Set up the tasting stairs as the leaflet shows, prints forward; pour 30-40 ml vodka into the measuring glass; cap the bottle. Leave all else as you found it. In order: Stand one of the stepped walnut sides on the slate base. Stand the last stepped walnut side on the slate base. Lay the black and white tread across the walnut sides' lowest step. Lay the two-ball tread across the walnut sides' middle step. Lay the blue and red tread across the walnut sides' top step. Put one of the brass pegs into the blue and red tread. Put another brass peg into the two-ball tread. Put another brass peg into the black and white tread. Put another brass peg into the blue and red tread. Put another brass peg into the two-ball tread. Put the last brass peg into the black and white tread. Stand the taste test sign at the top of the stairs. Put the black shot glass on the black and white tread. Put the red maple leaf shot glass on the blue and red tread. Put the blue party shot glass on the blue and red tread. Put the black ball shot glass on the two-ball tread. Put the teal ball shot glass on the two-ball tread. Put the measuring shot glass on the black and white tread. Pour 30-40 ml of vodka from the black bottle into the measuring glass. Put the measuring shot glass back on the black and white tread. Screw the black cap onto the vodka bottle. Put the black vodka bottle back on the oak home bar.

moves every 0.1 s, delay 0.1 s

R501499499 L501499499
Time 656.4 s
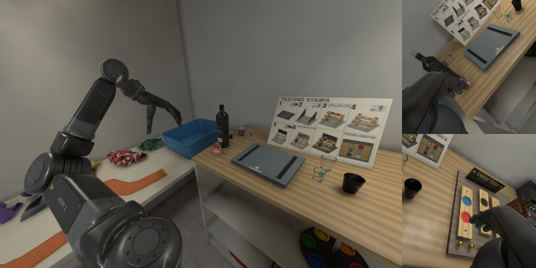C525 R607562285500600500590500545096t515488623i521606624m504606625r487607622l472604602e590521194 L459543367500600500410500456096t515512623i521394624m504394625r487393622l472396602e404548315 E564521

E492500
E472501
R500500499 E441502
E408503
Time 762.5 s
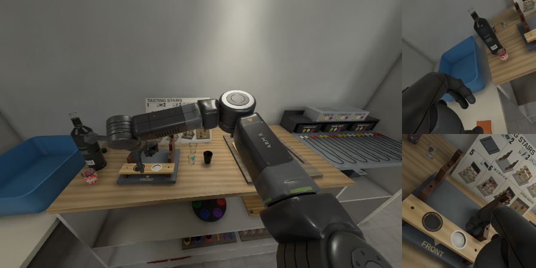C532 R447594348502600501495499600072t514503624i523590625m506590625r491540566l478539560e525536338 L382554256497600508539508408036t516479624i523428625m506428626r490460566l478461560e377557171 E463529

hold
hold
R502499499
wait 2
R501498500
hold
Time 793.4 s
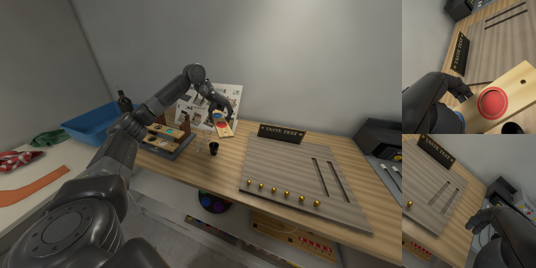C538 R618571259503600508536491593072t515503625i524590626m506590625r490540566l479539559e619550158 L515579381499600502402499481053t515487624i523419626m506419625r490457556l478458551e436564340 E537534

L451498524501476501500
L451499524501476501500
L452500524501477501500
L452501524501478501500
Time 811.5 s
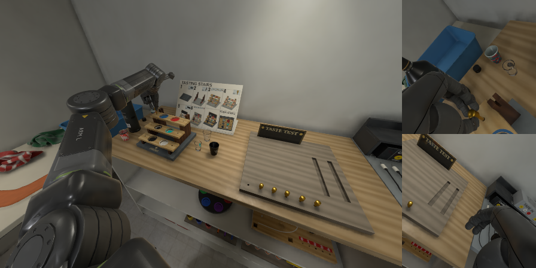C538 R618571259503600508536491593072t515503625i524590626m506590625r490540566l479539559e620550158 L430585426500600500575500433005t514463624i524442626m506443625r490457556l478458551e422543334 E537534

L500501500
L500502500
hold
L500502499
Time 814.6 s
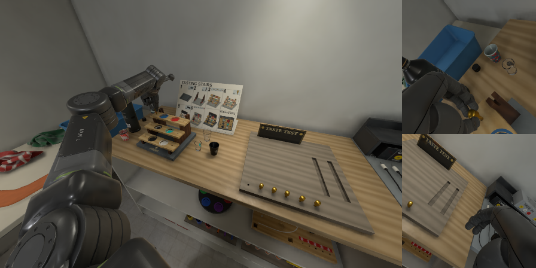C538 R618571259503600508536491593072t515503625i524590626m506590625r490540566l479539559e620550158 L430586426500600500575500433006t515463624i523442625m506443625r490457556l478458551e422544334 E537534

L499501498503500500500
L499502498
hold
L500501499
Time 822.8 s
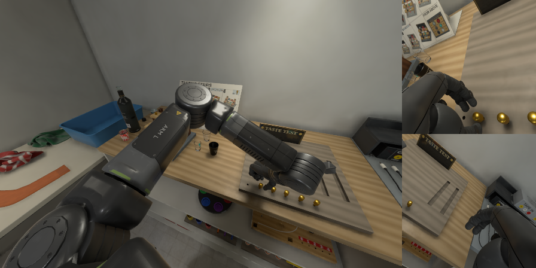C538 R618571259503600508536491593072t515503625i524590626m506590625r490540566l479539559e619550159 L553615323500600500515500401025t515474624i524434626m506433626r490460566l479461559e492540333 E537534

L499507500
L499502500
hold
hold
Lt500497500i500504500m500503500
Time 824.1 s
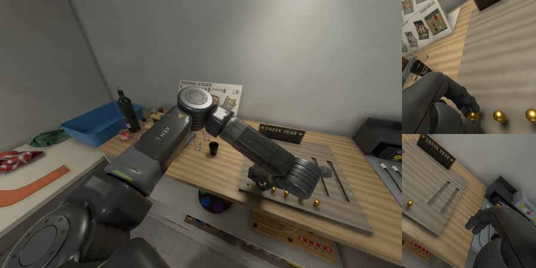C538 R618571259503600508536491593072t515503625i524590626m506590625r490540566l479539559e619550159 L553618323500600500515500401008t515467625i524444627m506443626r490460566l479461559e492543334 E537534

Lt501484494i498505496m500505496r500500497l501500497
L499498500i498507497l501499497
L499490500m499507497r500500497l501499497e499491499
L499480500t501488496r500500497
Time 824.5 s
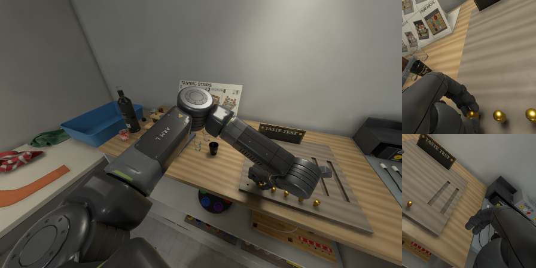C538 R618571259503600508536491593072t515503625i524590626m506590625r490540566l479539559e619550159 L553618323500600500515500401006t516464624i524444625m506443625r490460563l479460557e492543334 E537534

L498474500l500500498
L496473501i499508497m500507497r500500497l500500498
L487472509500498500500
L475473517500495500500r500499497l500499498
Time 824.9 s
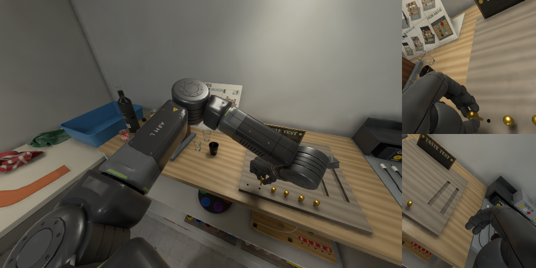C537 R618571259503600508536491593072t515503625i524590626m506590625r490540566l479539559e619550159 L552607323500600500515500401006t516464624i524444626m506443625r490460560l479460554e490537333 E537534

L463480525499492500500e463488510
L456487529499490500500e457492511
L454491531500489500500r500499498l500499498e455496510
L454492531500489500500e454498508
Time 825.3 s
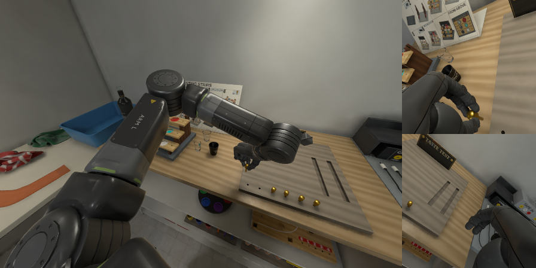C538 R618571259503600508536491593072t515503625i524590626m506590625r490540566l479539559e619550159 L537600333500600500527500404006t516464624i524445625m506443625r490459558l479459552e475533337 E537534

L454493532500490500500e454500505
L455492531500490500500r499499499e454502503
L454493531500490501500e457503500
L454492532501489501500e456503498
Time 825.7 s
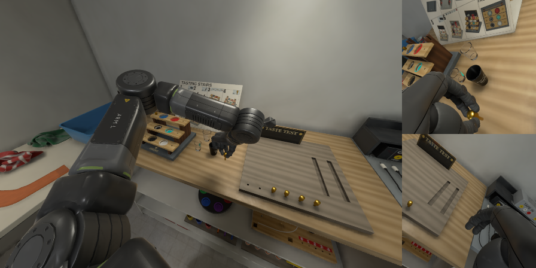C538 R618571259503600508536491593072t515503625i524590626m506590625r490540566l479539559e619550158 L519597346501600499541499409006t516464624i524445625m506443625r490458556l478458551e456533339 E537534

L455493531500490500500e457506496
L455493531500490500500e458506494
L454492531500489500500e460506492
L454493531501489501500e463507491
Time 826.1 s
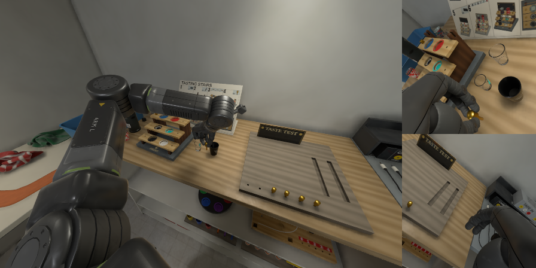C538 R618571259503600508536491593072t515503625i524590626m506590625r490540566l479539559e619550158 L500595359500600499554499416006t516464624i524445625m506443625r490458556l478458551e437535338 E537534

L455493531501490501500
L455493531500490500500
L455492531500490500500
L455493531501490501500
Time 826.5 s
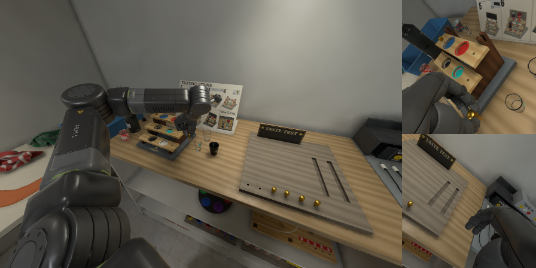C538 R618571259503600508536491593072t515503625i524590626m506590625r490540566l479539559e619550158 L481592372501600499566499425006t516464624i524445625m506443625r490458556l478458551e423539333 E537534

L455493531501490501500e479506490
L456494531500490500500e483505491
L455495531500491500500e485506492
L455497531501491500500e487507493
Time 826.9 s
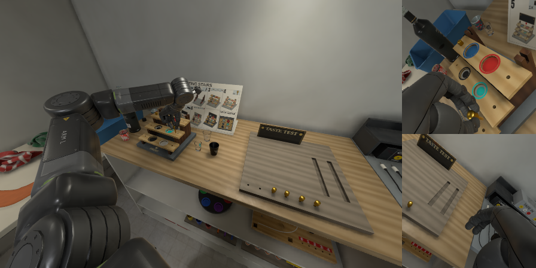C538 R618571259503600508536491593072t515503625i524590626m506590625r490540566l479539559e619550158 L462589385501600499576499435006t516464624i524445625m506443625r490458556l478458551e414542329 E537534

L455498531501492500500
L455499531501492501500
L456499531501492501500
L456499531500492500500
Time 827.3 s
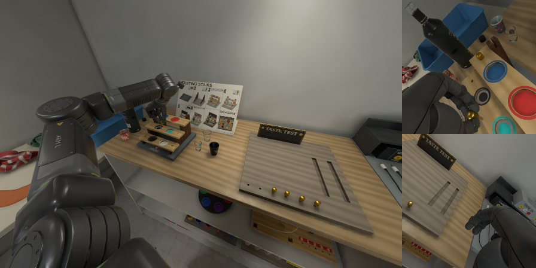C538 R618571259503600508536491593072t515503625i524590626m506590625r490540566l479539559e620550158 L443589398500600500583500445006t516464624i524445625m506443625r490458556l478458551e410545327 E537534

L455499531500492500500
L459500529501493501500e506498503
L473506520e506497504
L487511510501498501500
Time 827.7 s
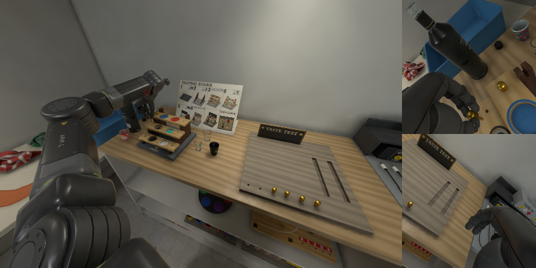C538 R618571259503600508536491593072t515503625i524590626m506590625r490540566l479539559e620550158 L424589410500600499589499454006t516464624i524445625m506443625r490458556l478458551e411545328 E537534

L498509503
hold
L502499499501500500500
L501498499
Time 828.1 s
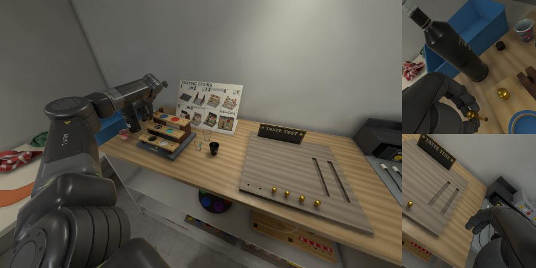C538 R618571259503600508536491593072t515503625i524590626m506590625r490540566l479539559e620550158 L423593412500600500589500455006t516464624i524445625m506443625r490458556l478458551e412545328 E537534

hold
L501500501
L502502502
L503502502t500488496i498508497r500499500
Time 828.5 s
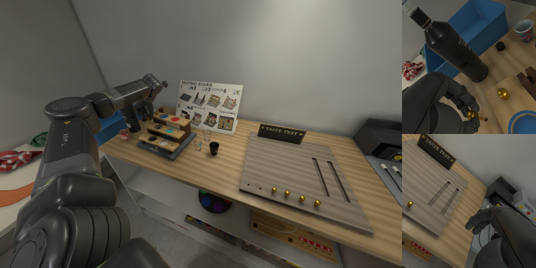C538 R618571259503600508536491593072t515503625i524590626m506590625r490540566l479539559e620550158 L423593412500600500589500455006t516464624i524445625m506443625r490458556l478458551e412545328 E537534

L502502501
L501502500
L500502499
L500502499
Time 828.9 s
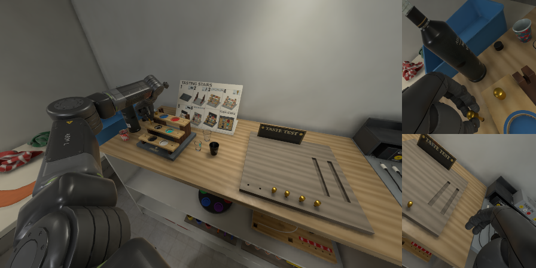C538 R618571259503600508536491593072t515503625i524590626m506590625r490540566l479539559e620550158 L423594413500600500589500455005t515465624i524445625m506443625r490457556l478458551e412546329 E537534

L500502499
L500502499
L501501499
L501500499
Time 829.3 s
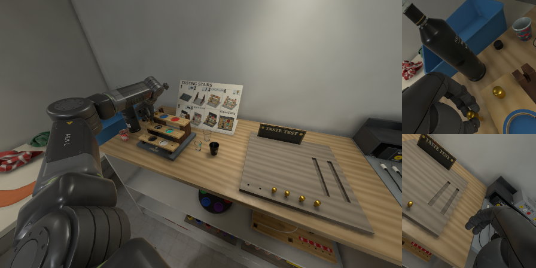C538 R618571259503600508536491593072t515503625i524590626m506590625r490540566l479539559e620550158 L423596412500600500589500455005t515465624i524445625m506443625r490457556l478458551e412546329 E537534

hold
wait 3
L502499499
hold
hold
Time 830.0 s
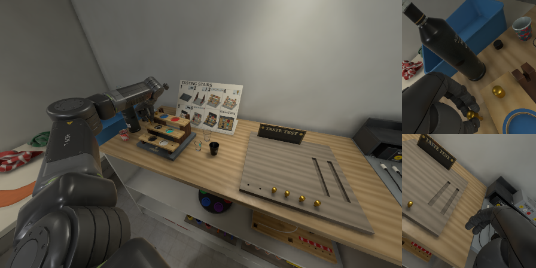C538 R618571259503600508536491593072t515503625i524590626m506590625r490540566l479539559e620550158 L423596412500600500589500455005t515465624i524445625m506443625r490457556l478458551e412546329 E537534

hold
L501500500499500501500
L501501500
L501502500499500501500
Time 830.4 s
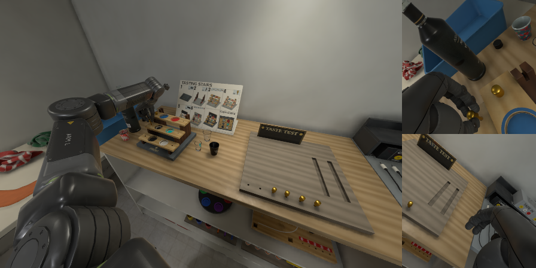C538 R618571259503600508536491593072t515503625i524590626m506590625r490540566l479539559e620550158 L424596412499600500589500455005t515465624i524445625m506443625r490457556l478458551e413546329 E537534

L500503500
L500503499
L500504499
L500505499
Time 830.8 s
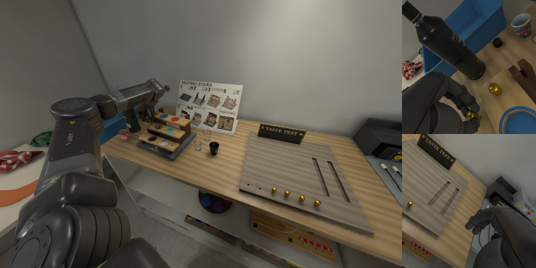C538 R618571259503600508536491593072t515503625i524590626m506590625r490540566l479539559e620550158 L424598412499600499589501455005t515465624i524445625m506443625r490457556l478458551e413546329 E537534

L501506500
L500508500
L500509500
L499509500
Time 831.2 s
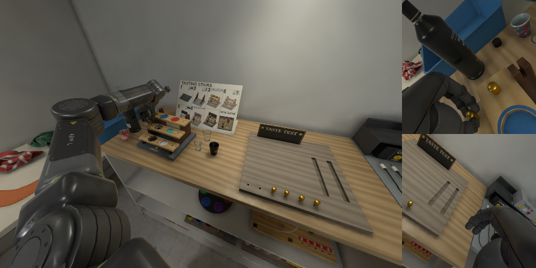C537 R618571259503600508536491593072t515503625i524590626m506590625r490540566l479539559e619550159 L424599413499600499589501455005t515465624i524445625m506444625r490457556l478458551e413547330 E537534

L499509500
hold
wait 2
L500507500t500494499i499504499m500503499
Lt501500500i500501500m500501500
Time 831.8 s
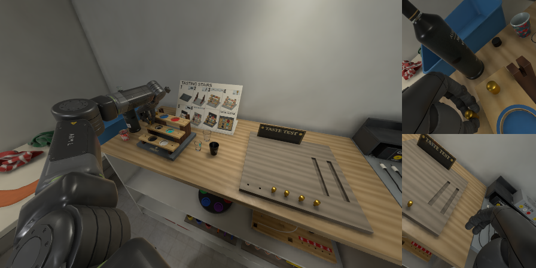C537 R618571259503600508536491593072t515503625i524590626m506590625r490540566l479539559e619550159 L424599413499600500589501455005t515465624i524446625m506444624r490457556l478458551e413547330 E537534

Lt500501500i500499500m500499500
Lt500501500i500498500m500498500
Lt500502500i500497500m500497500
Lt500505500i500493500m500494500r500501502l500501501
